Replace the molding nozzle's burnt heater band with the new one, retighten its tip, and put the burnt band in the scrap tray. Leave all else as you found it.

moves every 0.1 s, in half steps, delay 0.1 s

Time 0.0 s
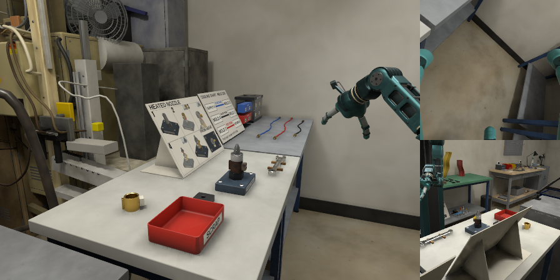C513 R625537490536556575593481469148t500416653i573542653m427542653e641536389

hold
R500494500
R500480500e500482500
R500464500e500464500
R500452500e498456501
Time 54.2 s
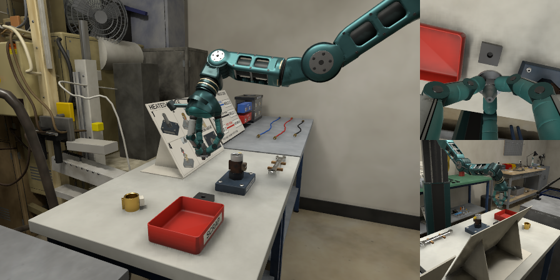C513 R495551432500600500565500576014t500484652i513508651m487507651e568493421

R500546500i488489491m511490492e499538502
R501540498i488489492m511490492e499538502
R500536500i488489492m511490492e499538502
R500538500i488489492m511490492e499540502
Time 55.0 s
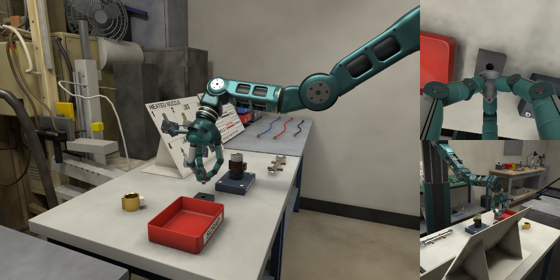C513 R495569432500600500565500576014t500484652i513508651m487507651e568510421

R503510499i488489492m511490493e499520502
Ri488489492m511490493e499506502
Ri488489492m511490493
Ri488489492m511490493
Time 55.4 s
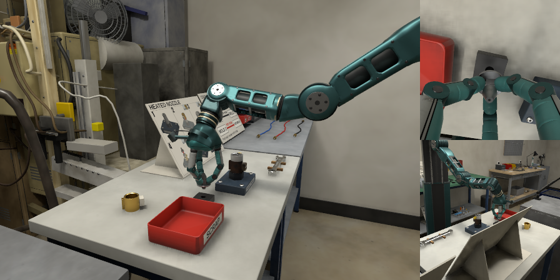C513 R495572432500600500565500576014t500484652i513508651m487507651e568515421

R500500500i488489492m511490493
R500502500i488489492m511490493
R498512499498500499500i488489492m511490493
R497522501i488489492m511490493
R496526502497500501500i488488492m511490493
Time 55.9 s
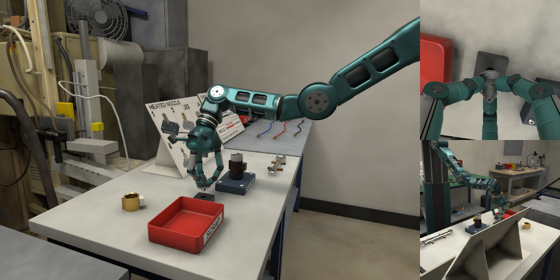C513 R495574432501600499565500576014t500484652i513508651m487507651e568515421

R497526501i488488492m511490493
R500524500i488488492m511489493
R500520500i488488492m511489493
R500516500i488488492m511489493
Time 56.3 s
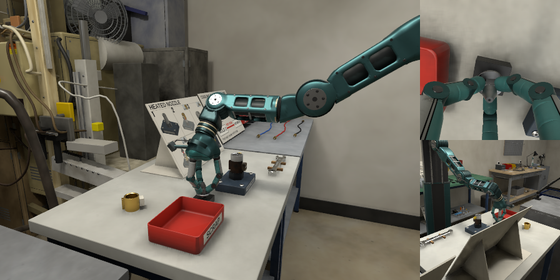C513 R495579432500600498565501576014t500484652i513508651m487507651e566513422

R500512500i489488492m511489493
R500506500i489488492m511489493
Ri489488492m511489493
Ri489488492m511489492
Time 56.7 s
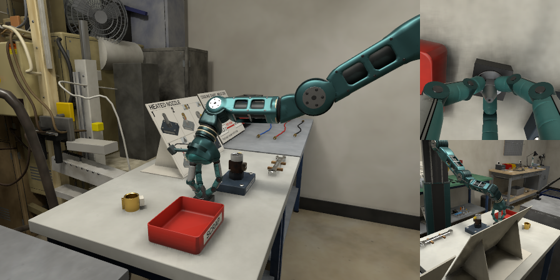C513 R494582432500600498565501576014t500484652i513508651m487507651e566512422

Ri489488492m511489492
Rt500507497i492492495m507493495
Rt500502499i498498499m502498499
Rt500499500i501500500m499500500
Rt500499500i501501500m499501500
Rt500498500i501501500m498501500
Rt500498500i502501500m498501500
Rt500494500i506503500m495503500
Rt500494500m494503500
Ri504503501m495503501
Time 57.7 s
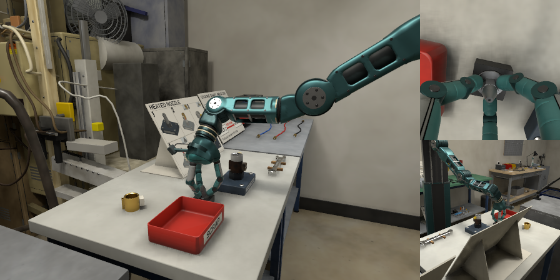C513 R494582432500600498565501576022t500480652i517510651m484509651e566512422

hold
hold
Rt500499500
Ri501500500
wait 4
R500496500
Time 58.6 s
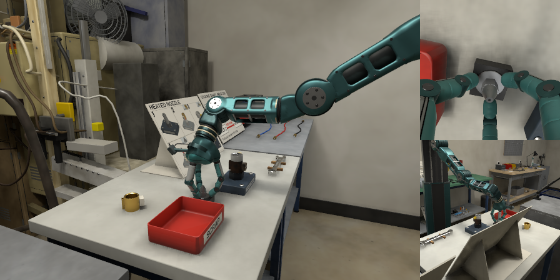C513 R495581432500600498565501576033t500475652i522513652m479512652e566512422

R500482500e499480502
R500466500e499460502
R500452500e499452502
R503446499e502456501
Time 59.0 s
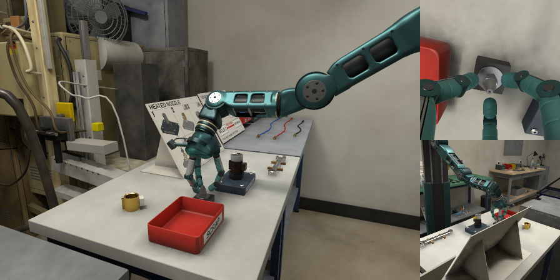C513 R494576433500600498565501576033t500475652i522513652m479512652e566508422

R503444499e502458501
R500452500e500454500
R500456500e499452502
R500456500e499452502
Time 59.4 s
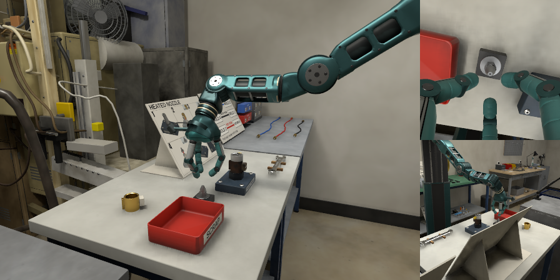C513 R495565433500600498565501576033t500475652i522513652m479512652e566499422

R500456500e499454502
R500466500e496452502
R500482500e496466502
R500494500e499488502
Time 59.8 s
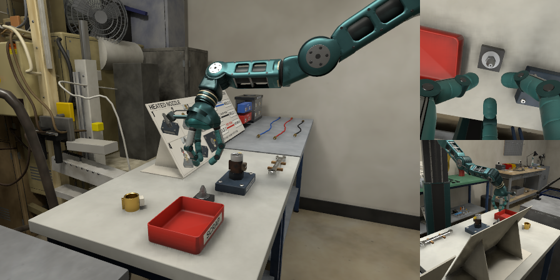C513 R495557433500600498565501576033t500475652i522513652m479512652e566489422

Re500502500
hold
hold
R503498502t500499500i501501500m498501500
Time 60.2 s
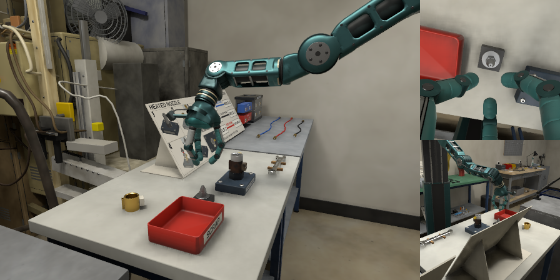C513 R494557433500600498565501576033t500475652i522513652m479512652e566487422

R519498518503500509500t500493500i506503500m493504500
R537496538507502517500t500488500i511506500m489506500
R555498555511504520500t500488500i511506500m489506500
R565496567509504518500
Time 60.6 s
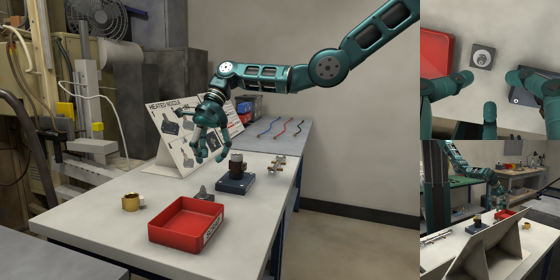C513 R499556438492600502566504575050t500466652i529517652m471517652e573495422

R570498575505506511500
R567502575500506500500
R561506574496504488500
R557512569492504480500
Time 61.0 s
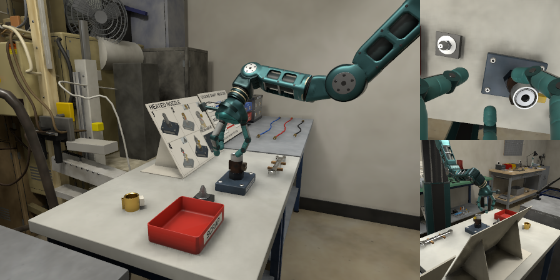C513 R513556454487599504568506573062t500461652i534520652m466520652e586504425

R545518555492504480500
R529526535494504484500
R513528516
R504526505
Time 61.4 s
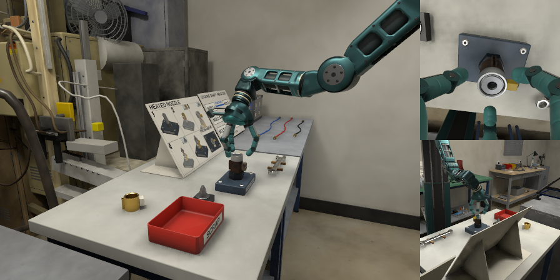C513 R522561464499600499571501571062t500461652i534520652m466520652e585499433

R501518498501500498500
hold
hold
hold
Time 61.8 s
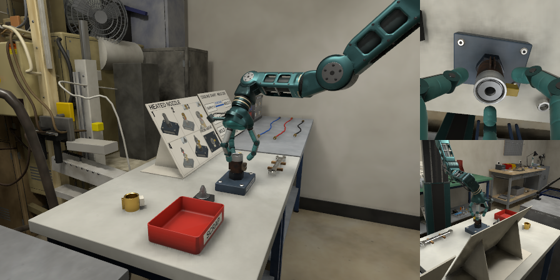C513 R522564464500600500571500571062t500461652i534520652m466520652e584498434

hold
R500500500
Rt500503500i497498500m503498500
Rt500504500i496498500m504498500
Rt500504500i496498500m504498500
